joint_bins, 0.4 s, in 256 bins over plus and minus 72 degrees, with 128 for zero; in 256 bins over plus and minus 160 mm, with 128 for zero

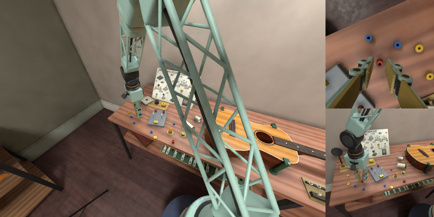R joints -28 37 106 0 37 -91, 691 347 47, 0 0 -100, 87 49 0, 32. Torso joints 17. Base. Head -5 42. Camera 64 204 653, 74 -6 -67, -8 -100 0

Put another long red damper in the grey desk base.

128 130 128 128 126 128 46 128 128 128 128 128 128
